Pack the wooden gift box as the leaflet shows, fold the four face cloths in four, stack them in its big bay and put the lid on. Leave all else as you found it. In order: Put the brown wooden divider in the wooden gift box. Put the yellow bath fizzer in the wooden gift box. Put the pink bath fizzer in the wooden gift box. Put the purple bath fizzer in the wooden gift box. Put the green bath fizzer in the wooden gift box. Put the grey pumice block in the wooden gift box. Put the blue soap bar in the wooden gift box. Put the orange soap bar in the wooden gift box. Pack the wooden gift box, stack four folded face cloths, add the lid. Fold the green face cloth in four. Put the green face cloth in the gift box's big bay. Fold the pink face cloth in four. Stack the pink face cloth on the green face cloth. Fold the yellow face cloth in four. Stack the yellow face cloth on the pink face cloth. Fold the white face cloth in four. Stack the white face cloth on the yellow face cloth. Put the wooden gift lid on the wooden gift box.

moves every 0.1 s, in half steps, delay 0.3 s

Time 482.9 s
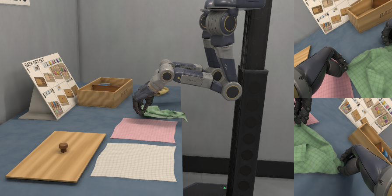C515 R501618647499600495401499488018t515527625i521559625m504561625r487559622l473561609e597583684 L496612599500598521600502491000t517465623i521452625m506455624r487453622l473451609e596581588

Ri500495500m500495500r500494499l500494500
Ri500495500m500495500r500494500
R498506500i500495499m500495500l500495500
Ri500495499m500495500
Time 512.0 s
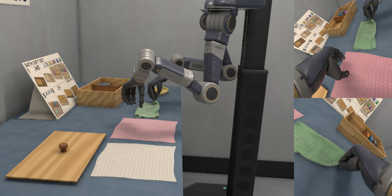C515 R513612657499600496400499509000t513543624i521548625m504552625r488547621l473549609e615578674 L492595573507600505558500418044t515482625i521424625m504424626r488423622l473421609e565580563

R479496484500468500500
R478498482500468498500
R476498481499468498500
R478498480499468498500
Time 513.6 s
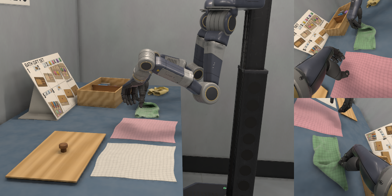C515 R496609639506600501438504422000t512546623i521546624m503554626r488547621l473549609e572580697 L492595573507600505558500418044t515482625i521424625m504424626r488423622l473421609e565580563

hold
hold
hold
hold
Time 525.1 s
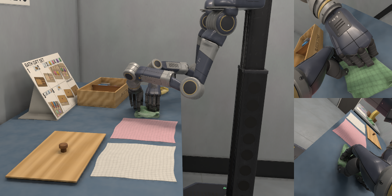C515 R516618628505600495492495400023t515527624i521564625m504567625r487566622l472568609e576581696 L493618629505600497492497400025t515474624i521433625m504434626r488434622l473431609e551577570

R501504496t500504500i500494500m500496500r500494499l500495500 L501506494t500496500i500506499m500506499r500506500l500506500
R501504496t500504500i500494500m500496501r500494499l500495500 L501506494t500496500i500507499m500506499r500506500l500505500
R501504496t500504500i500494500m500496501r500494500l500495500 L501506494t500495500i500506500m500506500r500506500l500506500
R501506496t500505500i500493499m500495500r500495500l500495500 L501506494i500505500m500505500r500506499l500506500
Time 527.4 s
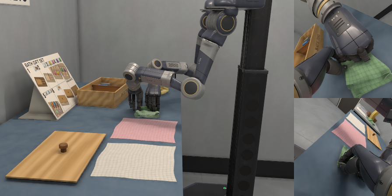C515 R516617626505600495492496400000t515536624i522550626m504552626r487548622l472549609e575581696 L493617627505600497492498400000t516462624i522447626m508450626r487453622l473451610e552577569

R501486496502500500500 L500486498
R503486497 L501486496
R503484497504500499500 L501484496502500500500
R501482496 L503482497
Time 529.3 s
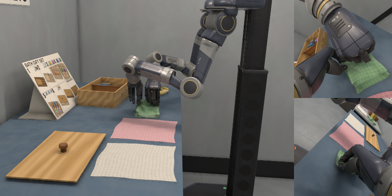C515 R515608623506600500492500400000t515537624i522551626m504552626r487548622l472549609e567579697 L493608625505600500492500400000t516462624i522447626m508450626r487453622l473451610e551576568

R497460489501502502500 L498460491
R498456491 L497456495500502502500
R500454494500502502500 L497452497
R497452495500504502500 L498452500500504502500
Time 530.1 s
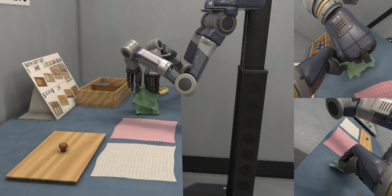C515 R513589619503600500489500401000t515537624i522551626m504552626r487547622l472549609e555574697 L491589621503600499489500401000t516462624i522447626m508450626r487453622l473451610e543572566

R493442519500506502500 L494444523500506502500
R494446517500506502500 L494446523502506500500
R495456513 L496458517502504500500e467472502
R496468509502504500500 L497470512500504502500e475474492
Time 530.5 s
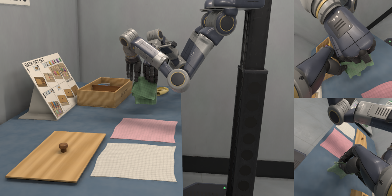C515 R512577621501600500485500401000t515537624i522551626m504552626r487547622l472549609e549570698 L489577624501600499486500401000t516462624i522447626m508450626r487453622l473451610e535567566

R499484506 L499484506e485484492
hold
hold
hold
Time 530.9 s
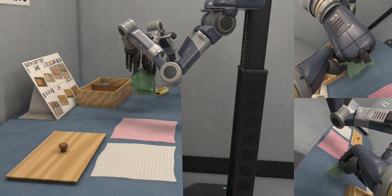C515 R510567625500600500482500402000t515537624i522551626m504552626r487547622l472549609e543566699 L488567629500600500482500402000t516462624i522447626m508450626r487453622l473451610e528561567

hold
hold
hold
hold
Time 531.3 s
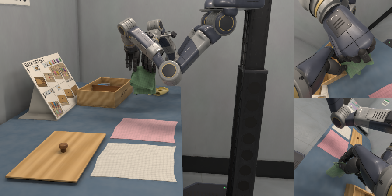C515 R510566625501600500481500402000t515537624i522550626m504552626r487547622l472549609e543566699 L488566629500600500481500402000t516462624i522447626m508450626r487453622l473451610e527560566

hold
hold
hold
hold
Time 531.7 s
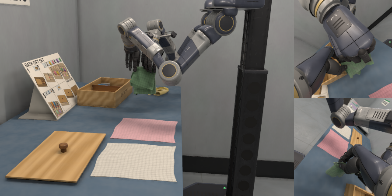C515 R510567625501600500481500402000t515537624i522550626m504552626r487547622l472549609e543566699 L488566629500600500481500402000t516462624i522447626m508450626r487453622l473451610e527560566

hold
hold
hold
B505499500
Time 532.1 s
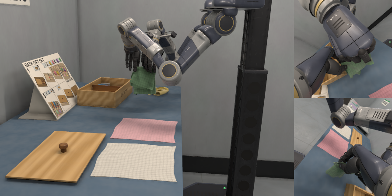C515 R510567625501600500481500402000t515537624i522550626m504552626r487547622l472549609e543566699 L488566629500600500481500402000t516462624i522447626m508450626r487453622l473451610e527561566

B515498500
B527496500
B537495501
B544494501
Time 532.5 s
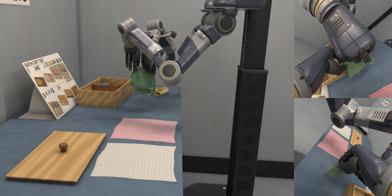C515 R510566625500600500481501402000t515537624i522550626m504552626r487547622l472549609e542566699 L487566629500600500481500402000t516462624i522447626m508450626r487453622l473451610e527561567

B547494500
B547494500
B545494501
B540494501
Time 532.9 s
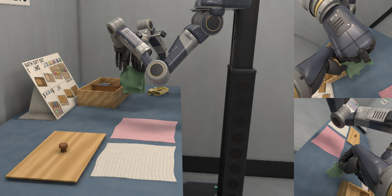C515 R494567628500600500482500402000t515537624i522550626m504552626r487547622l472549609e527566702 L472566632500600500482500402000t516462624i522447626m508450626r487453622l473451610e512561570

B531496500
L506500500 B521497500
R509498498500500502500 B510499500
hold
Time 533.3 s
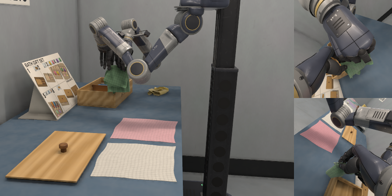C515 R474567633501600500482500402000t515537624i522550626m504552626r487547622l472549609e508566707 L452567636500600500482500402000t516462624i522447626m508450626r487453622l473451610e492560574

hold
hold
hold
hold
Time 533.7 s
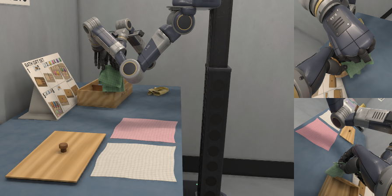C515 R469566634500600500482500402000t515537624i522551626m504552626r487547622l472549609e502566708 L447566638500600500482500402000t516462624i522447626m508450626r487453622l473451610e487561575

hold
hold
R492502498 L492502498
R477504494 L477504494
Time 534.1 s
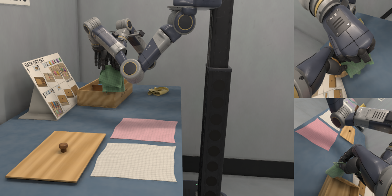C515 R469567634500600500482500402000t515537624i522551626m504552626r487547622l472549609e502566708 L447567638500600500482500402000t516462624i522447626m508450626r487453622l473451610e487561575

R463506491 L463506493
R455508491 L455508491
R451510490 L451508491
R453510492 L452510494
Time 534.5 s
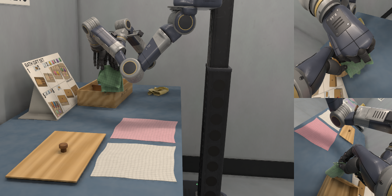C515 R467567633500600500482500402000t515537624i522551626m504552626r487547622l472549609e501565707 L445567637500600500482500402000t516462624i522447626m508450626r487453622l473451610e486560575

R455514499 L454516501
R458520510 L458520510
R464524520 L466522518
R472526528 L475526527
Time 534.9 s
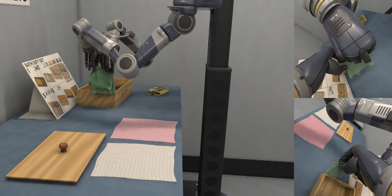C515 R456569631500600500482500402000t515537624i522551626m504552626r487547622l472549609e497562706 L434569635500600500482500402000t516462624i522447626m508450626r487453622l473451610e482555576

R489526534 L487524534
R502524540 L500522539
R508522541 L508522543
R510520542 L509522544
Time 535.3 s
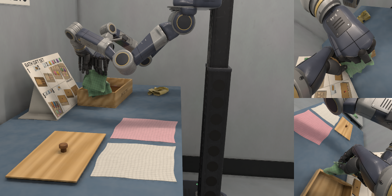C515 R447574635500600500482500402000t515537624i522551626m504552626r487547622l472549609e496561707 L425574639500600500482500402000t516462624i522447626m508450626r487453622l473452610e478552580

R510522542 L510522542
R508524541 L510524540
R509526539 L509524537
R510526535 L510524535
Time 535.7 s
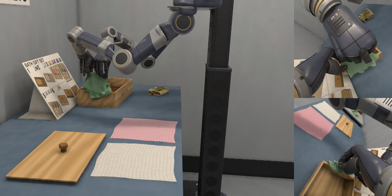C515 R448579645500600500482500402000t515537624i522551626m504552626r487547622l472549609e504566712 L426579649500600500482500402000t516462624i522447626m508450626r487453622l473452610e478552586

R510524535 L510526535
R510526535 L510526535
R508528533 L510526534
R507528531 L509528531
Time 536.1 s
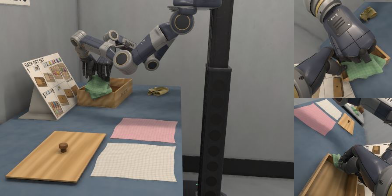C515 R450584652500600500482500402000t515537624i522551626m504552626r487547622l472549609e508569714 L427584657500600500482500402000t516462624i522447626m508450626r487453622l473452610e479553589

R507528529 L507528529
R508528527e522508510 L508528527
R508528527 L508528527
R508528527 L506528526
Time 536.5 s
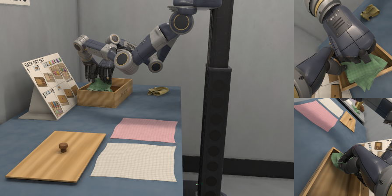C515 R451590660500600500482500402000t515537624i522551626m504552626r487547622l472549609e514572715 L429590664500600500482500402000t516462624i522447626m508450626r487453622l473451610e479554594

R506528524 L506528524
R507528522 L507526522
R507528520 L508526518
R505526520 L508526518
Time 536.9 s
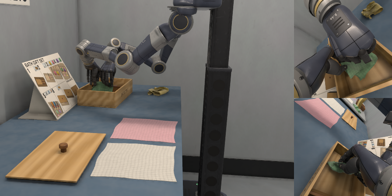C515 R452596666500600500482500402000t515537624i522551626m504552626r487547622l472549609e520574716 L430596670500600500482500402000t516462624i522447626m508450626r488453622l473452610e480555597

R506526518 L505526520
R506526518 L505526520
R506524516 L506524516
R507524514 L507524514
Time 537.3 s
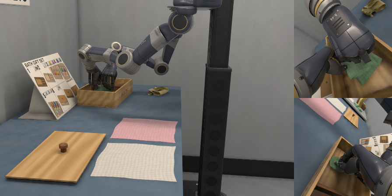C515 R453602671500600500482500402000t515537624i522551626m504552626r487547622l472549609e524576716 L431602675500600500482500402000t516462624i522447626m508450626r487453622l473452610e481555601

R507524514 L505524512
R505522512 L505522512
R504518509 L506518510
R502514507 L504512507
